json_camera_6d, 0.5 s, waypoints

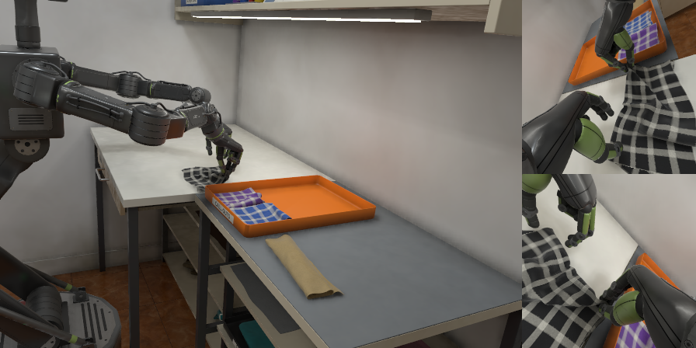R -113 -13 1508, -6 95 29, 80 -13 58, 0, tips 17 35 125, 23 50 126, 8 48 126, -10 43 56, -22 42 51. L -163 -75 1649, -7 95 31, -82 -23 53, 47, tips 15 -16 124, 24 -77 125, 6 -78 125, -10 -40 66, -21 -39 59. Base. Camera 1318, 7 -95 -30
{"right": {"position": [-0.113, -0.013, 1.508], "rotation": [-0.595, -0.267, 0.758, 0.802, -0.129, 0.584], "gripper": 0.000, "thumb": [0.017, 0.035, 0.125], "index": [0.023, 0.050, 0.126], "middle": [0.008, 0.048, 0.126], "ring": [-0.010, 0.043, 0.056], "little": [-0.022, 0.042, 0.051]}, "left": {"position": [-0.163, -0.075, 1.649], "rotation": [-0.575, 0.214, -0.790, -0.815, -0.234, 0.530], "gripper": 0.047, "thumb": [0.015, -0.016, 0.124], "index": [0.024, -0.077, 0.125], "middle": [0.006, -0.078, 0.125], "ring": [-0.010, -0.040, 0.066], "little": [-0.021, -0.039, 0.059]}, "base": [0.000, 0.000, 0.000]}

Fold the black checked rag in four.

{"right": {"position": [-0.113, -0.013, 1.508], "rotation": [-0.595, -0.267, 0.758, 0.802, -0.130, 0.584], "gripper": 0.000, "thumb": [0.017, 0.057, 0.117], "index": [0.020, 0.040, 0.121], "middle": [0.005, 0.037, 0.120], "ring": [-0.011, 0.044, 0.055], "little": [-0.021, 0.040, 0.052]}, "left": {"position": [-0.162, -0.075, 1.677], "rotation": [-0.271, 0.277, -0.922, -0.959, -0.165, 0.232], "gripper": 0.047, "thumb": [0.015, -0.016, 0.124], "index": [0.024, -0.078, 0.125], "middle": [0.006, -0.078, 0.126], "ring": [-0.010, -0.040, 0.066], "little": [-0.022, -0.040, 0.059]}, "base": [-0.001, 0.000, -0.001]}
